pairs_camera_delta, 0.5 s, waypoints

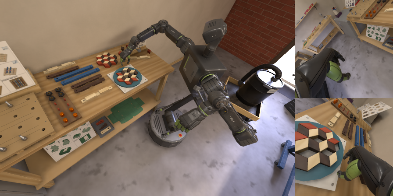R -208 -323 1254, -14 60 78, -81 38 -44, 29, tips 15 16 124, 15 77 125, 6 44 74, -10 40 66, -21 39 60. L 171 144 691, -15 60 78, 88 -27 38, 29, tips 14 -16 124, 15 -77 125, 6 -43 74, -10 -41 66, -21 -39 59. Base. Camera 889, 14 -60 -79

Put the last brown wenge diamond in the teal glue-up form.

R: position x=-67 y=-144 z=+97 rotation rx=-1.6 ry=+9.6 rz=+12.3 grip=-1 thumb thumb_x=+0 thumb_y=+0 thumb_z=+0 middle middle_x=-1 middle_y=+0 middle_z=+0 ring ring_x=+0 ring_y=+0 ring_z=+0 little little_x=+0 little_y=+0 little_z=-1 | L: position x=+0 y=+0 z=+0 grip=-1 thumb thumb_x=+0 thumb_y=+1 thumb_z=+0 index index_x=+0 index_y=+0 index_z=+0 middle middle_x=+0 middle_y=+0 middle_z=-1 ring ring_x=+0 ring_y=+0 ring_z=-1 little little_x=-1 little_y=+0 little_z=-1 | base forward=+0 left=+0 turn_left=+0.0
